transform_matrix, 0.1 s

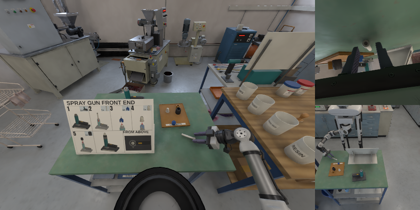R 561 -207 25, 28 71 -65, -93 37 0, 36. Base. Camera 251 3 593, 71 3 -71, 4 -100 0
matrix: -0.245 -0.928 0.280 0.561 -0.602 0.372 0.706 -0.207 -0.760 0.004 -0.650 0.025; gripper: 0.036
base: 0.000 0.000 0.000

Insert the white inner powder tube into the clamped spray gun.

matrix: -0.225 -0.928 0.297 0.560 -0.552 0.372 0.746 -0.210 -0.803 0.004 -0.596 0.024
